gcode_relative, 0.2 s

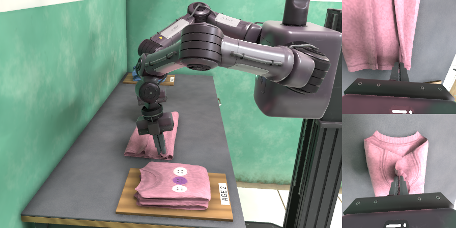R 492 -148 807, -21 0 -98, -98 2 21, 3. L 449 113 806, -23 0 -97, -97 2 23, 3. Base. Camera 374 1083 1317, 5 -93 -37, -100 -6 3

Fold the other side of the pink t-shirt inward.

T1 G91 G1 X0.0 Y0.0 Z0.0 A0.0 B0.0 C0.0 S0.0
T2 G91 G1 X6.4 Y-0.1 Z-1.1 A0.0 B0.0 C0.0 S6.0
